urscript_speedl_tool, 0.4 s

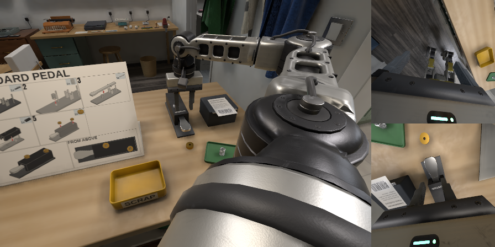R -6 347 508, -1 100 -1, -98 -1 -19, 39. L -367 137 -73, 0 100 0, 48 0 87, 110. Base. Head -61 40. Camera 452, 0 64 77, 100 0 0

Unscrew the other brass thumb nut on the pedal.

speedl(in_tool([-0.167, 0.011, 0.001, 0.01, -0.01, 1.78]), a=5) # right
rq_move(165) # right
speedl(in_tool([0.000, 0.000, 0.000, 0.00, 0.00, 0.00]), a=5) # left
rq_move(0) # left
set_base([0.000, 0.000, 0.000])
set_head([0.00, 0.00])
